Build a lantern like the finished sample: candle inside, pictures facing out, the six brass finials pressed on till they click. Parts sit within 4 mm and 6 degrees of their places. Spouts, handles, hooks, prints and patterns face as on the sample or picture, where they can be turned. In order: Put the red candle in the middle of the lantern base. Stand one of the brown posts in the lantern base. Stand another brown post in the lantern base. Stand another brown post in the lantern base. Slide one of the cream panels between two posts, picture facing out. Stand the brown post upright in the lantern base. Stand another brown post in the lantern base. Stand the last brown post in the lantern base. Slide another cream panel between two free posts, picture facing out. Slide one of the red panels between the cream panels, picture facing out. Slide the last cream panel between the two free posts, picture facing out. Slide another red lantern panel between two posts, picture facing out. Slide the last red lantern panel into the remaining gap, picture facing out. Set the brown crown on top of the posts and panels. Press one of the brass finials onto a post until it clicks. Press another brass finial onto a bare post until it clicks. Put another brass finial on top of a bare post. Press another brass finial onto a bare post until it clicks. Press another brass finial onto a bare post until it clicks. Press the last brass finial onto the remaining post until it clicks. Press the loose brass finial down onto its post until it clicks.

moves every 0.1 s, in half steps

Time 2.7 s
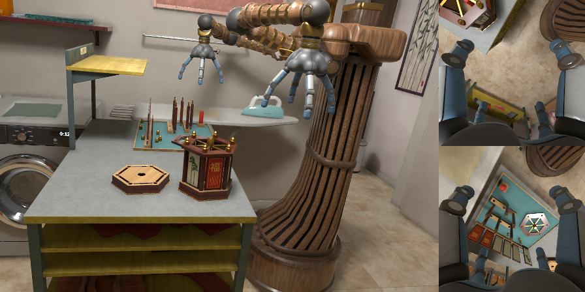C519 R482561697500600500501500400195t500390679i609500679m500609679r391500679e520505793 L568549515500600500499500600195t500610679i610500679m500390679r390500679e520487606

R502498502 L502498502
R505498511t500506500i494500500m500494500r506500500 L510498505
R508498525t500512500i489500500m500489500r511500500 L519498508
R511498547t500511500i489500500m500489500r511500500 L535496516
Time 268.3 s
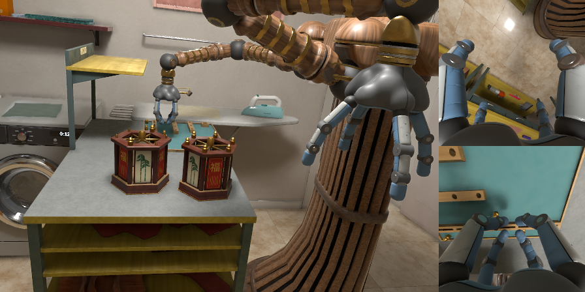C519 R444610648500600499441499419027t500477679i524500679m500524679r476500679e528519706 L572549394500600500498500600195t500610679i610500679m500390679r390500679e501482468

R490530581502494500500e517520514
R495528552502496500500e507514507
R500526524e500516500
R501512508
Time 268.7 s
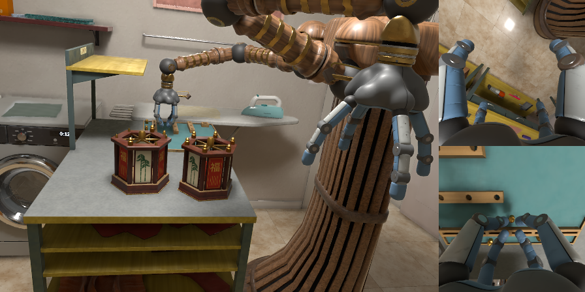C519 R443616659500600500444500417027t500477679i523500679m500524679r476500679e532523709 L572549394500600500498500600195t500610679i610500679m500390679r390500679e501482468

R502502500
hold
hold
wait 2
R500498498
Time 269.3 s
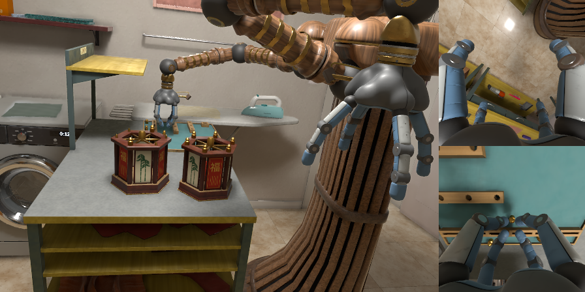C519 R443616659500600500444500417027t500477679i523500679m500524679r476500679e532523709 L572549394500600500498500600195t500610679i610500679m500390679r390500679e501482468

R500498496
hold
hold
hold
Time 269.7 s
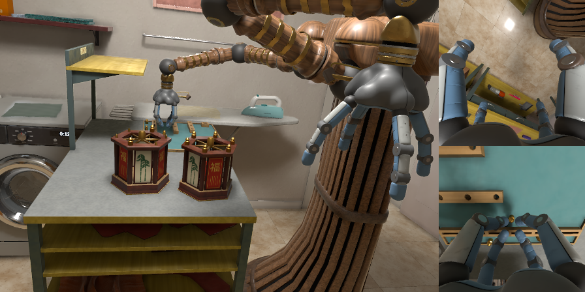C519 R442616658500600500444500417027t500477679i523500679m500524679r476500679e532523709 L572549394500600500498500600195t500610679i610500679m500390679r390500679e501482468

R502506500500500504500
R502518500499500508500
R502530500499500508500
R502536498
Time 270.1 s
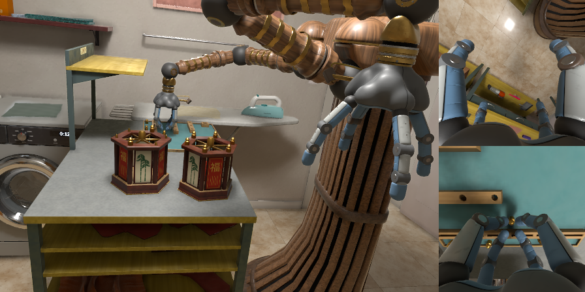C519 R442621658495600500444497417027t500477679i523500679m500524679r476500679e533526710 L573549394500600500498500600195t500610679i610500679m500390679r390500679e501482468

R502532498
R502522500
R502512500
hold
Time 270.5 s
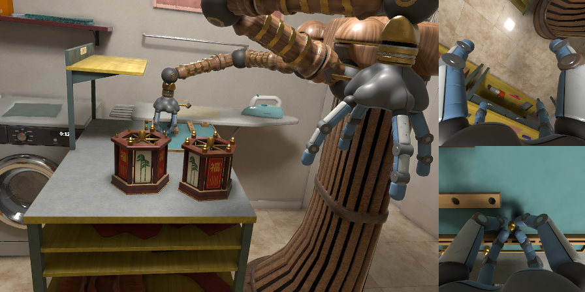C519 R442626658495600499444497417027t500477679i523500679m500524679r476500679e533530710 L572549394500600500498500600195t500610679i610500679m500390679r390500679e501482468

hold
hold
Rt500505500i494500500m500495500r506500500
Rt500511500i489500500m500489500r511500500
Rt500502499i495500498m500496498r505500498
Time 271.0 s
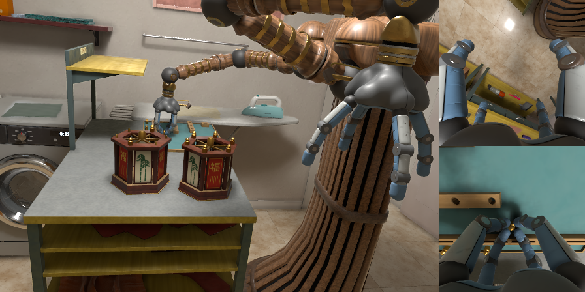C519 R442626658495600500444497417015t500483679i517500680m500518679r482500680e533530710 L572549394500600500498500600195t500610679i610500679m500390679r390500679e501482468

Rt500501500i498500499m500498499r502500499
Rt500501500i498500499m500499500r502500499
Rt500506498i492500497m500493498r508500497
Rt500510496i486500494m500487494r514500494
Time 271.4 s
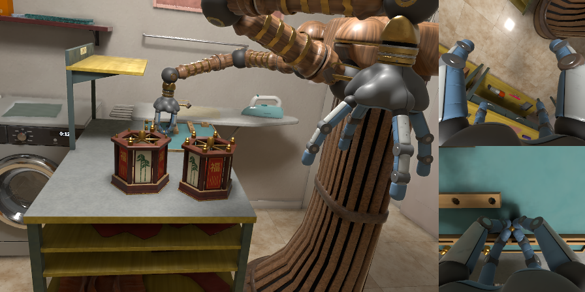C519 R442626658495600499444497417012t500484678i515500678m500516678r484500678e533530710 L572549394500600500498500600195t500610679i610500679m500390679r390500679e501482468

Rt500510495i485500492m500485492r516500492
hold
Rt500507496i488500493m499489494r512500493
hold
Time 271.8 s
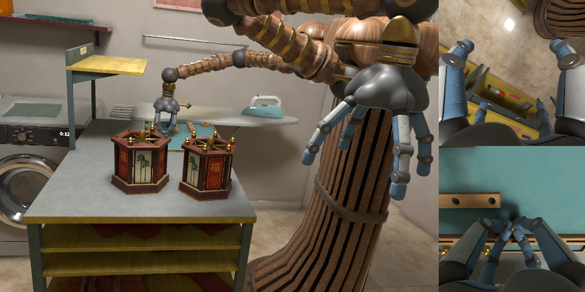C519 R442626658495600499444497417010t500485678i515500678m500515678r485500678e533530710 L572549394500600500498500600195t500610679i610500679m500390679r390500679e501482468

hold
R502486500
R502474498e496486498
R502466496e494478497
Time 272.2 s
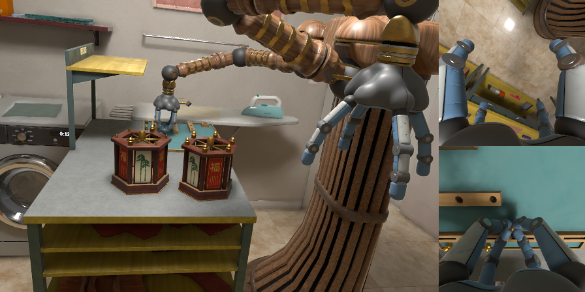C519 R442622658495600499444497417010t500485678i514500678m500515678r485500678e534528710 L572548394500600500498500600195t500610679i610500679m500390679r390500679e501481468

R503464488500498500500e496482498
R508464465e487484491 Le497500506
R512462439500496500500e476478483
R517462415500494500500e468482477
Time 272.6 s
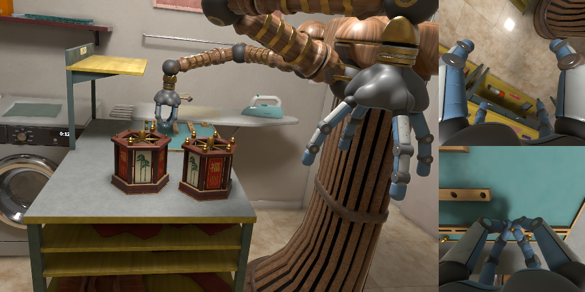C519 R444615648495600499446497416010t500485678i514500678m500515678r485500678e532523709 L573549394500600500498500600195t500610679i610500679m500390679r390500679e501481468

R516458403500494500500e459482468
R518460399500494498500e455484463
R520462400500494498500i487500493m500488494r513500493e457484464
R518460399500492500500e454480457
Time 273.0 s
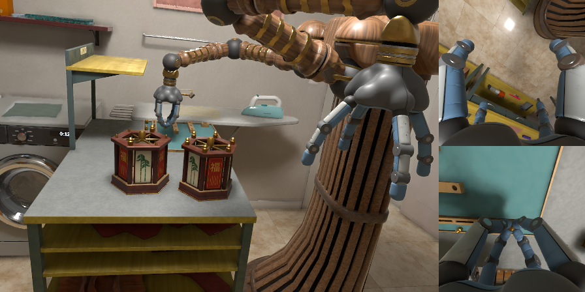C519 R448606626495600500450497414010t500485678i514500678m500515678r485500678e523518702 L572549394500600500498500600195t500610679i610500679m500390679r390500679e501481468

R520462400498492498500t500508495i486500492m500488493r514500492e453482453
R520462400498494498500t500506497i488501494m500490495r512500494e453488451
R518460401500494500500t500505497i490501494m500492495r510500494e451486445
R518462401500494500500e452484441
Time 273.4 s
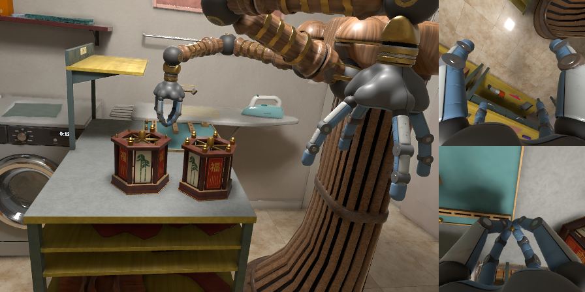C519 R452598603496600500454498411010t500485678i515500678m500515678r485500678e513514691 L572549394500600500498500600195t500610679i610500679m500390679r390500679e501481468

R518462401498494500500e454484439
R518460399498494498500i490500495e454484435
R520462402500494498500e453486427
R518462401500492500500e457486427
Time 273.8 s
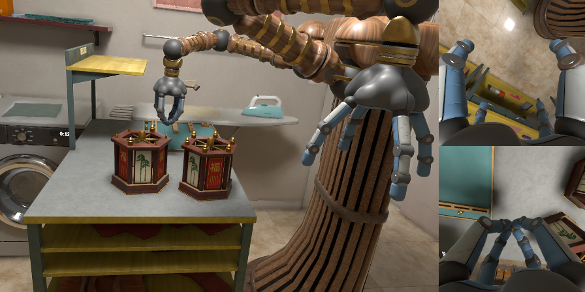C519 R456589580497600500459498409011t500485678i515500678m501515678r485500678e503509677 L572549394500600500498500600195t500610679i610500679m500390679r390500679e501481468

R518462401498492500500e461488428
R520462402498494500500e464488424
R520460402500494500500e466484418
R518460403500494500500e468484414
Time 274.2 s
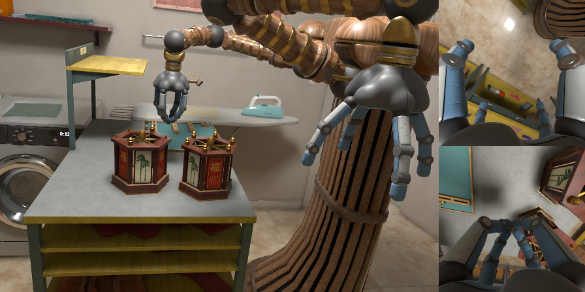C519 R459582560497600500463498407011t500485678i515500678m501515678r485500678e495505659 L572549394500600500498500600195t500610679i610500679m500390679r390500679e501481468

R518462403498494500500e472488415
R518462403498494500500e477488413
R516464401500494500500e479490405
R512470399500492500500e482494400
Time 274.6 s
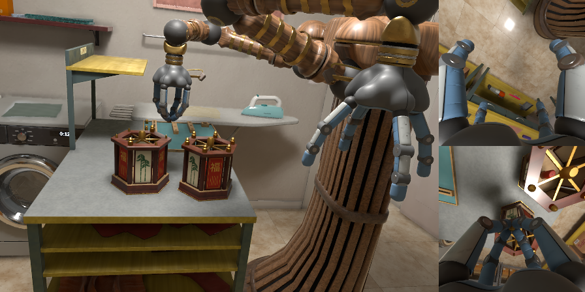C519 R463573535498600500468499405011t500485678i515500678m501515678r485500678e490501639 L572549394500600500498500600195t500610679i610500679m500390679r390500679e501481468

R506478398498492500500e486498398
R494492399498492500500t500506497i488501494m499491496r511500495e490506398
R484506404500492502500e494516399
R476520423500494502500t500507496i487500492m500490494r513500493e497524413
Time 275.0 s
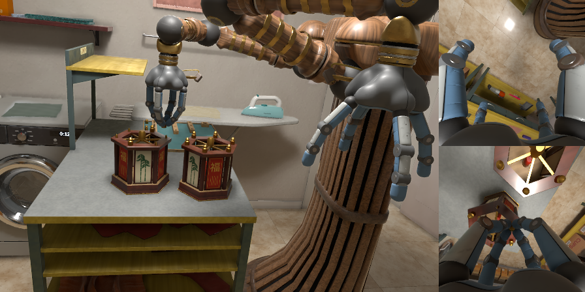C519 R461572512498600500474500404011t500485678i514500678m500515678r485500679e488502616 L572549394500600500498500600195t500610679i610500679m500390679r390500679e501481468

R471528449498496502500t500508496i486500492m500488494r515500492e498526438
R478530476i485500491m500487493r515500491
R491526493498498502500
R498516502t500507497i487500493m500490495r513500493
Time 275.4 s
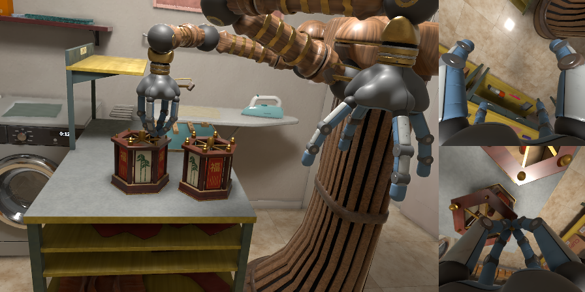C519 R456579506499600499476499403010t500485678i514500678m500515678r485500678e488506607 L572549394500600500498500600195t500610679i610500679m500390679r390500679e501481468

Rt500505497i490500494m500492496r511500494
hold
Ri489500494
hold
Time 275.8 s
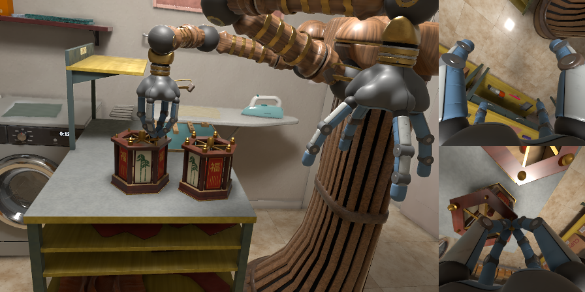C519 R456579506498600499476499403010t500485678i515500678m500515678r485500678e488507608 L572549394500600500498500600195t500610679i610500679m500390679r390500679e501481468

hold
R503498506
R503496506
hold
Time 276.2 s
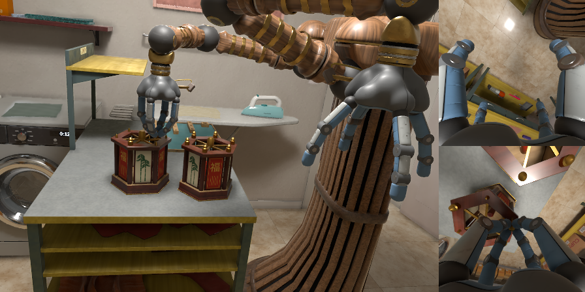C519 R457579507498600499476499403010t500485678i515500678m500515678r485500678e488507608 L572549394500600500498500600195t500610679i610500679m500390679r390500679e501481468

hold
hold
R502506502
R504514504
R504516504
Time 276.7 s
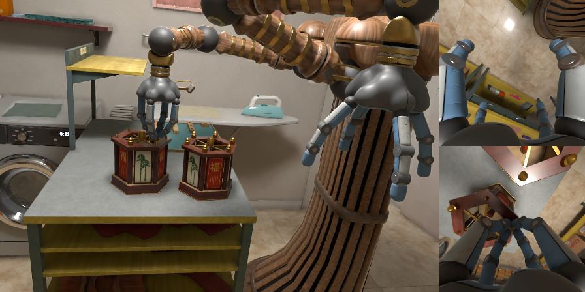C519 R457580507498600499476499403010t500485678i515500678m500515678r485500678e488508608 L572549394500600500498500600195t500610679i610500679m500390679r390500679e501481468

R502514502
R502512502
R502512502
R502510504
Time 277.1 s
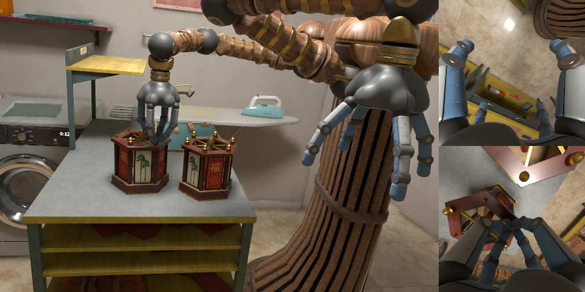C519 R457584507498600499476499403010t500485678i515500678m500515678r485500678e488510608 L572549394500600500498500600195t500610679i610500679m500390679r390500679e501481468

R501508506
R501504506
hold
Rt500506497i487500493m500490495r512500493
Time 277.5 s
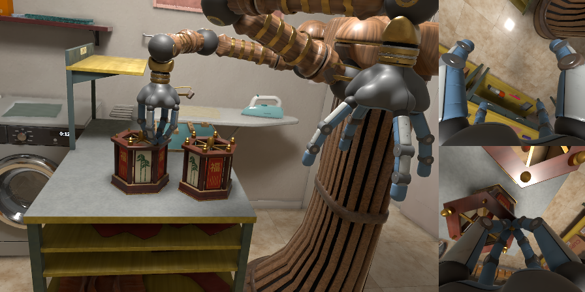C519 R457585507498600499476498403010t500485678i515500678m500515678r485500678e487511609 L573549394500600500498500600195t500610679i610500679m500390679r390500679e501481468

Rt500507496i486500492m500489494r514500492
Rt500510494i482500489m500485491r518500489
R502508504t500515491i475501483m499478486r525500484
R502516504t500515491i474501483m499477485r525500483e500504496
R504524504r525500483
R503534506
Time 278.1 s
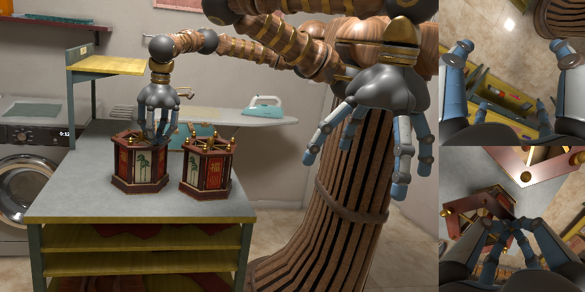C519 R457586508498600499476498403009t500486677i514500677m500514677r486500678e487510609 L573549394500600500498500600195t500610679i610500679m500390679r390500679e501481468

R501542506t500516491i476500485m500476485r524500485
R499546506
R499546506
hold
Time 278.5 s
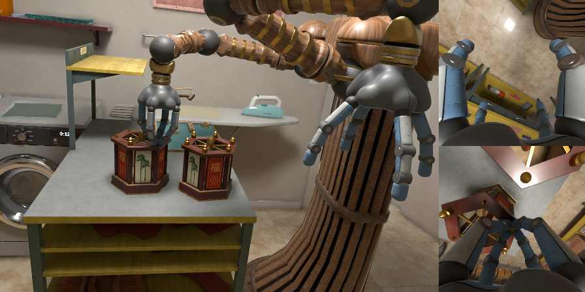C519 R457586508497600498476497403008t500486677i514500677m500514677r486500677e487511609 L573549394499600500498500600195t500610679i610500679m500390679r390500679e501481468

hold
hold
hold
hold
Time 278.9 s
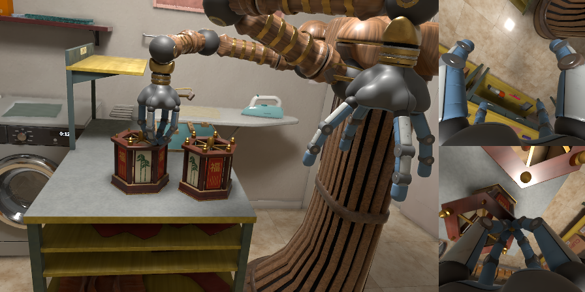C519 R457586507497600498476497403008t500486677i514500677m500514677r486500677e487511609 L573549394500600500498500600195t500610679i610500679m500390679r390500679e501482468

hold
hold
hold
R499520506t500508496i487500493m500488493r513500493
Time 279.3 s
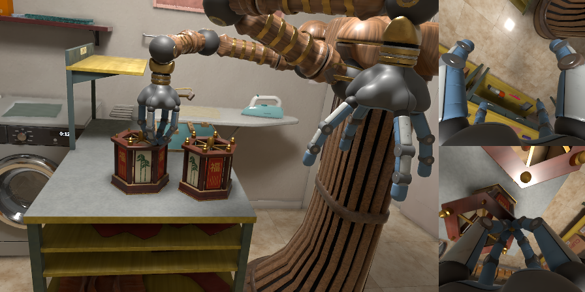C519 R457586507497600498476497403008t500486677i514500677m500514677r486500677e487511609 L573549394500600500498500600195t500610679i610500679m500390679r390500679e501481468

R500498504t500501500i499500500m500499500r501500500
R500496502t500499500i501500500m500501500r499500500
Rt500499499i501500499m500501499r499500499
Rt500498499i501500499m500502499r498500499
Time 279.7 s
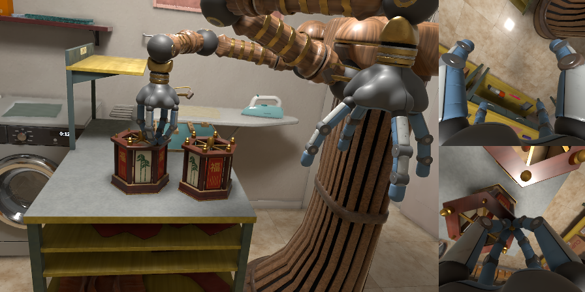C519 R456585507498600499476499403013t500484678i516500678m501516678r484500678e487511609 L572549394500600500498500600195t500610679i610500679m500390679r390500679e501481468

R504496504t500498499i502500499m500502499r498500499
R504486502t500497500m500502500r497500500
R504476502t500499500i502500500r498500500e503482494
R504462502t500499501i502500501m499502501r498500501
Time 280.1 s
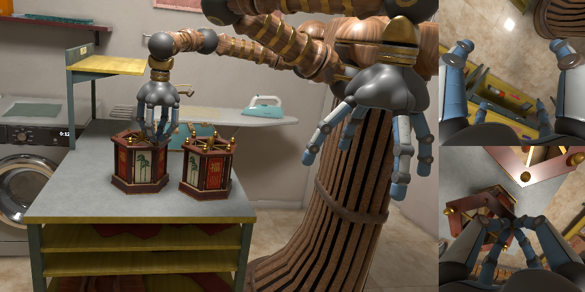C519 R456583508498600499476499403017t500481677i518500677m501518677r481500677e488508609 L572549394500600500498500600195t500610679i610500679m500390679r390500679e501481468

R502450502t500498501i503500501m499502501r498500501
R502456502m499502501r498500501
R504470502t500498501i502500501m500502501r498500501
hold
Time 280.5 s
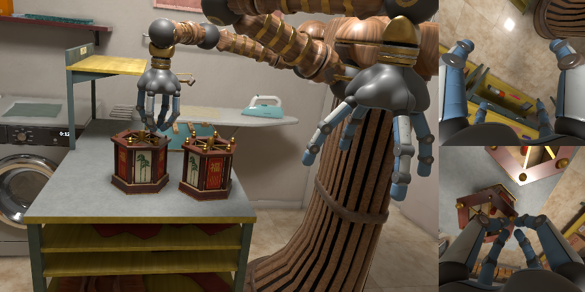C519 R457574508498600499476498403021t500480678i521500678m500520678r479500678e488504609 L573549394500600500498500600195t500610679i610500679m500390679r390500679e501481468

R502496502
Rt500499500
hold
Rt500499500i501500500m500501500r498500501
Rt500487505i517500506m500514505r483500506
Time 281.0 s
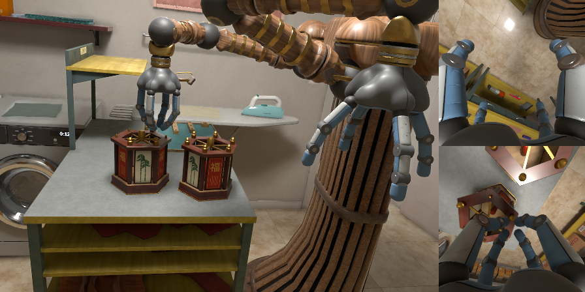C519 R456574508498600499476499403023t500478679i521500679m500521679r479500679e488504609 L572549394500600500498500600195t500610679i610500679m500390679r390500679e501481468

Rt500459509i560500509m500542509r440500509
Rt500433505i591500498m500570505r410500497
Rt500437498i597500480m500573495r403500479
Rt500450491m500552491r435500477
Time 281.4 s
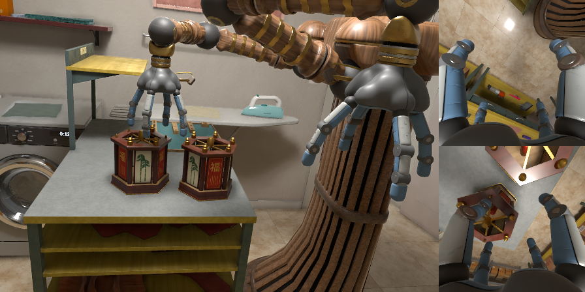C519 R456574508498600499476499403148t500416686i605500682m500583687r396500682e488504609 L572549394500600500498500600195t500610679i610500679m500390679r390500679e501481468

Rt500473492r468500483
Ri512500491r484500489
Ri507500494r489500491
Rt500501500i508500494r491500492
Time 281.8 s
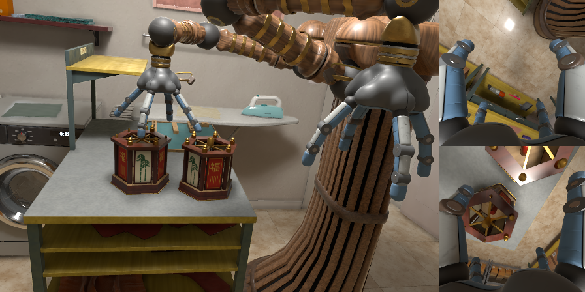C519 R456574508498600499476499403195t500389679i638500664m500609679r359500662e488504609 L572549394500600500498500600195t500610679i610500679m500390679r390500679e501481468

R506494505t500513500i508500493m500495500
R511484513t500514500m500490500
R517468526t500512500m500488500
R528450541t500507500m500489500e504468537
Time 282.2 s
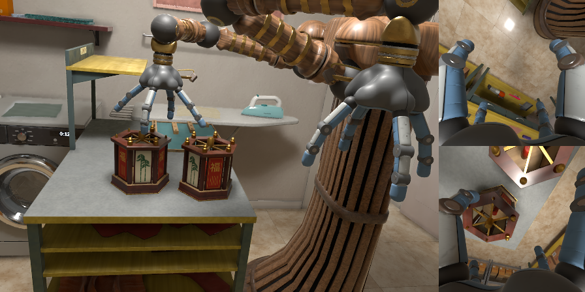C519 R458571509498600499476499403180t500402679i645500658m500602679r355500658e488502612 L572549394500600500498500600195t500610679i610500679m500390679r390500679e501481468

R535440556t500505500m500489500
R531444568500500500500t500504500m500489500
R520464578t500505500m500489500
R503494591500502500500t500507500m500489500e508494579
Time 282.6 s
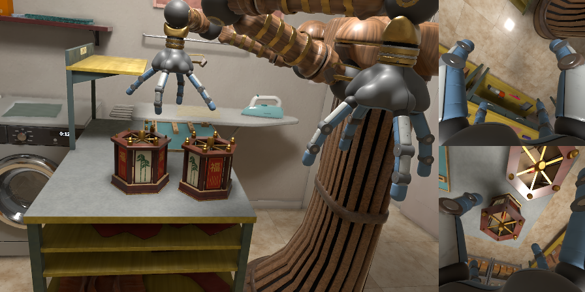C519 R464560522497600499476498403160t500408679i646500658m500588679r354500657e490495627 L573549394500600500498500600195t500610679i610500679m500390679r390500679e501481468

R490520597t500508500m500489500e510504583
R484532601502502500500t500508500m500489500e511518586
R482534599t500507500m500489500e514524582
R482532597500502502500t500507500m500488500e518520580
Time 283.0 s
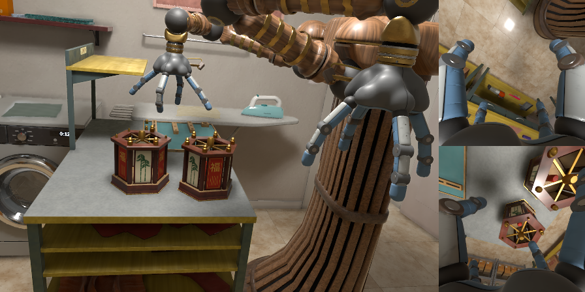C519 R461564543496600499474498403138t500418679i646500658m500575679r354500657e493497647 L572549394500600500498500600195t500610679i610500679m500390679r390500679e501481468

R482534597t500508500m500488500e520522578
R482534599500502502500t500508500m500488500e523524575
R482534599t500508500m500488500e527524573
R480536598502502502500t500511500m500488500e529522569
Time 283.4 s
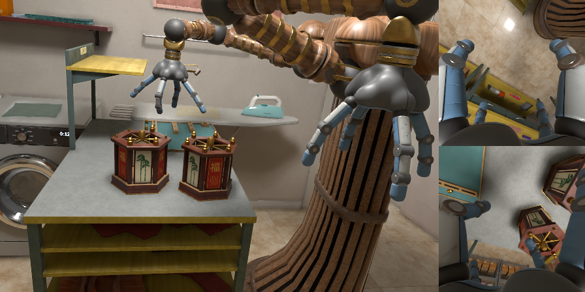C519 R455573568494600498473497404111t500429679i646500658m500560679r354500657e499502666 L572549394500600500498500600195t500610679i610500679m500390679r390500679e501481468

R482536599t500512500m500487500e531524568
R482534599500502502500t500512500m500487500e534524566
R482534597t500512500m500487500e538524566
R482534597500502502500t500512500m500487500e536524558
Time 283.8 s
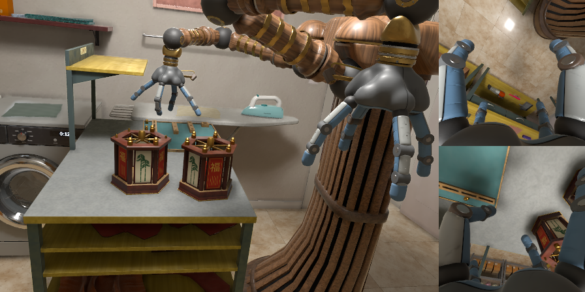C519 R451581589493600498472496404081t500443679i646500658m500544679r354500657e507507682 L572549394500600500498500600195t500610679i610500679m500390679r390500679e501481467

R482534599t500512500m500487500e539526556
R482534599500502504500t500512500m500487500e539526552
R480534596t500513500m500487499e539522548
R482534597502502502500t500513500m500493499e536524542
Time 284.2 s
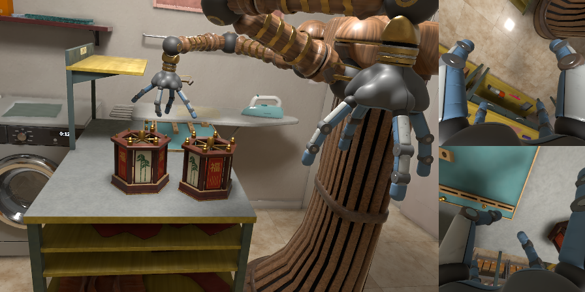C519 R446589608491600498471495404055t500457679i646500658m500531680r354500657e517512695 L572549394500600500498500600195t500610679i610500679m500390679r390500679e501481468

R482534597502502502500t500513500m500494500e534524538
R482534595500502504500t500513500m500497500e538522538
R482534597t500507497i499500501m500488495r501500502e537522534
R482534597500502502500t500502500i501500500m500499500r499500500e533526530
